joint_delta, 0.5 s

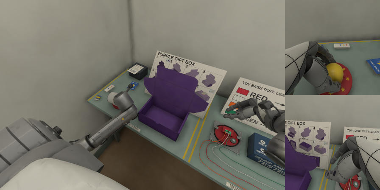R joints 38 47 -43 135 31 -77 95, 572 -80 238, 6 57 -82, 99 -11 0, 10, tips 15 32 135, 16 69 135, 7 47 80, -10 44 71. L joints -1 26 -12 113 -22 -97 124, 516 475 43, 54 11 -83, 19 -98 0, 51, tips 13 -17 134, 25 -84 136, 6 -85 135, -11 -83 131. Torso joints 759. Base. Head 33 46. Camera 122 44 659, 58 38 -72, 54 -84 0

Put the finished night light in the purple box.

R500500500500500500500501t500500500i500501500m500500499r500499500 L503500502507501491494482t502478496i499512498m500506499r500504500 B500500500
